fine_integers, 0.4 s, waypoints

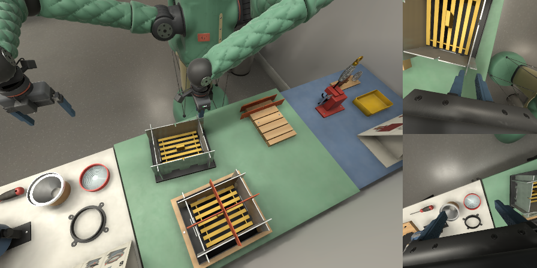R 601 -691 299, 0 0 -100, 0 100 0, 110. L 615 -209 161, 0 0 -100, -100 0 0, 26. Camera 1060 -351 810, -46 16 -87, 29 96 2
60126,-69078,29879,3,-31398,-31,11000,61497,-20851,16076,-22229,22167,-75,2592

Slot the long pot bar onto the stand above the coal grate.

60119,-69077,29875,-5,-31394,-7,11000,60654,-4193,14643,-22814,21566,-5,2592
